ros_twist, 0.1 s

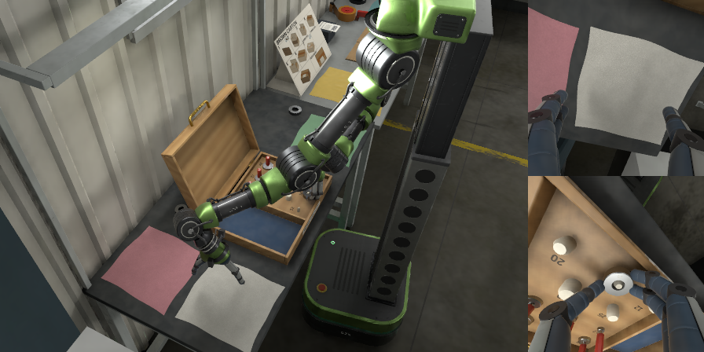R 261 134 48, 16 13 -98, -62 79 0, 32, tips 0 -23 145, 12 28 146, -12 25 146. L 442 594 105, 0 0 -100, -100 0 0, 126, tips 0 75 145, 12 -74 147, -12 -74 147. Base. Camera 84 1294 1357, 20 -66 -73, -96 -29 0

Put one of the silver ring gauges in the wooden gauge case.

right_twist: {linear: {x: 0.000, y: 0.000, z: 0.000}, angular: {x: 0.00, y: 0.00, z: 0.00}}
right_gripper: {position: 0.041}
right_thumb: {thumb_x: 0.000, thumb_y: 0.000, thumb_z: 0.000}
right_index: {index_x: 0.000, index_y: 0.000, index_z: 0.000}
right_middle: {middle_x: 0.000, middle_y: 0.000, middle_z: 0.000}
left_twist: {linear: {x: 0.000, y: 0.000, z: 0.000}, angular: {x: 0.00, y: 0.00, z: 0.00}}
left_gripper: {position: 0.126}
left_thumb: {thumb_x: 0.000, thumb_y: 0.000, thumb_z: 0.000}
left_index: {index_x: 0.000, index_y: 0.000, index_z: 0.000}
left_middle: {middle_x: 0.000, middle_y: 0.000, middle_z: 0.000}
cmd_vel: {linear: {x: 0.000, y: 0.000}, angular: {z: 0.00}}
